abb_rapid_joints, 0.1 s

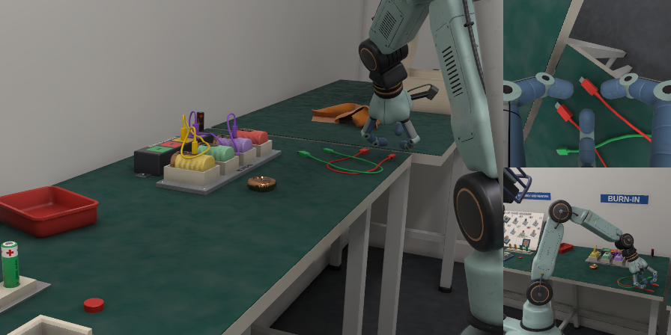R joints 54 5 111 -20 32 -124, 261 -461 41, -4 -54 -84, 4 84 -54, 33, tips 0 -25 133, 21 12 133, -21 12 133. Torso joints 27. Base. Camera -85 1070 381, 40 -88 -26, -91 -42 3
MoveAbsJ [54.5,5.4,111.2,-19.6,31.8,-123.8], vmax, fine, tool0;
g_MoveTo 32.8;
Set_thumb [0.0,-24.6,132.7];
Set_index [21.1,12.1,132.8];
Set_middle [-21.1,12.0,132.6];
Set_torso [27.0];
Set_base [0.0,0.0,0.0];

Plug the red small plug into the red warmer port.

MoveAbsJ [54.6,6.2,112.4,-20.7,29.8,-122.5], vmax, fine, tool0;
g_MoveTo 32.9;
Set_thumb [0.0,-24.5,132.7];
Set_index [21.2,12.1,132.7];
Set_middle [-20.6,11.8,132.5];
Set_base [0.0,0.2,0.0];
